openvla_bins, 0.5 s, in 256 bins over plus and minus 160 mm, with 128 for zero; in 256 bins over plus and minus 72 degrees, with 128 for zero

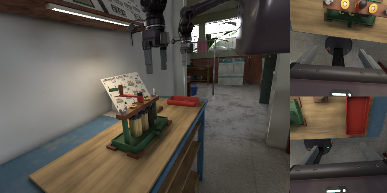R 261 -209 899, 9 96 25, 49 -26 83, 110. L 44 -101 505, 8 96 25, 49 -26 83, 110. Base. Camera 376, -8 -96 -26

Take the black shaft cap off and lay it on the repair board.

128 128 127 128 128 128 255 128 128 127 128 128 128 255 154 92 126
